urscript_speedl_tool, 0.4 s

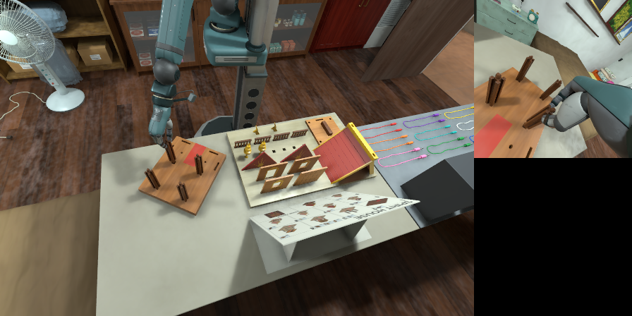R -200 626 459, 6 100 -3, -39 0 -92, 6, tips 15 31 124, 16 59 126, 7 45 64. Base. Camera 1588, 7 84 54, 100 -8 0

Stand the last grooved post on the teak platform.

speedl(in_tool([-0.002, 0.001, 0.029, 0.01, -0.02, -0.02]), a=5)
rq_move(255)
set_thumb([0.000, 0.000, 0.000])
set_index([0.000, 0.000, 0.000])
set_middle([0.000, 0.000, 0.000])
set_base([0.000, 0.000, 0.000])
